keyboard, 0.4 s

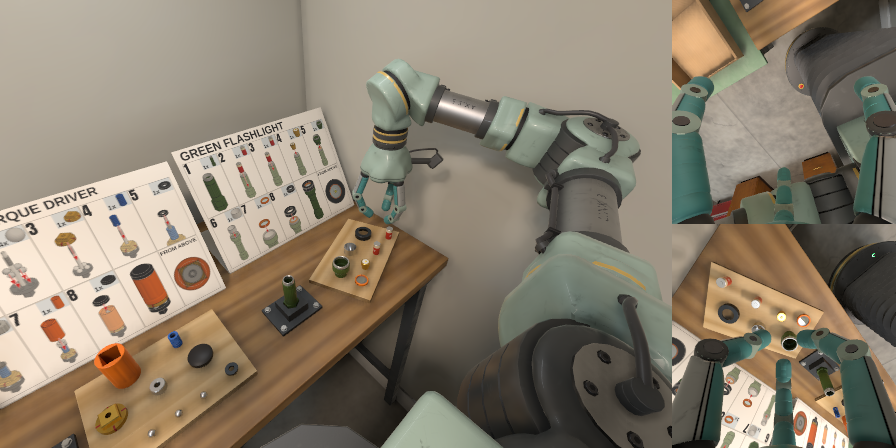R 94 394 529, 0 100 0, -50 0 -87, 31, tips 0 -24 147, 20 12 147, -20 11 146. L -293 214 -60, 0 100 0, 72 0 70, 142, tips 0 82 147, 71 -41 147, -71 -41 147. Base. Head -44 39. Camera 580, 0 63 78, 100 0 0

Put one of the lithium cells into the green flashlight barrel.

R> d26 f53 w63 e21 x1
